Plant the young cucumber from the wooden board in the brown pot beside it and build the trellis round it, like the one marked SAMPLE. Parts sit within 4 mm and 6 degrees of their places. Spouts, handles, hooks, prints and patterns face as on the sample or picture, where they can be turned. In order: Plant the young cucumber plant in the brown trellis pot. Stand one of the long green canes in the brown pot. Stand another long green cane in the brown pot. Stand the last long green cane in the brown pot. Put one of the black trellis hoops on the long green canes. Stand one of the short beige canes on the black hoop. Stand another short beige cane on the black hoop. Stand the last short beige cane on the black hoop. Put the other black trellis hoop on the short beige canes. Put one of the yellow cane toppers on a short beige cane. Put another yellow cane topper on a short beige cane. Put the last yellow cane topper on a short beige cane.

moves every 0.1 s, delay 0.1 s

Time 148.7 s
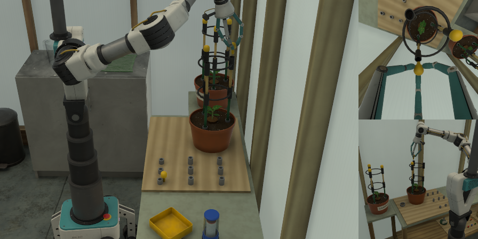C531 R556683716529595510518485597023t500484699i516510699m484509699e479639641

R499510500i486490494
R499511501
R499511501
R498511501
R498512501
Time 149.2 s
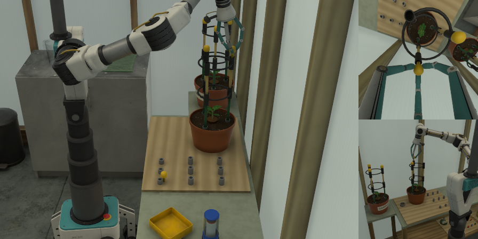C531 R556687716524597509518486597022t500484699i515509699m484509699e480640642

R498512502
R499514502t500512497m513493496
R499516502t500513496i484489494m515492495
R499516502t500515495i482487493m517491494e502505498
R499514502t500515495i481487492m518490493
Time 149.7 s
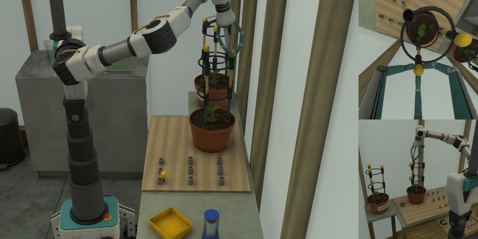C531 R556692716525596509518486597022t500484699i515509699m484509699e481643641

R499510502
Ri482486492
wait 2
R499510501t500517494i479484490m522487491
R499513501t500518494i478483490m523487491
hold
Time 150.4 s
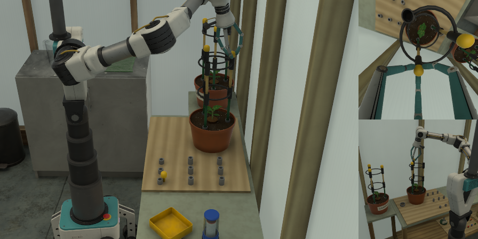C531 R556693716525596509518486597022t500485698i514510698m484509698e481643640

Rt500518494i477485491
hold
R500512501499500502500
hold
hold
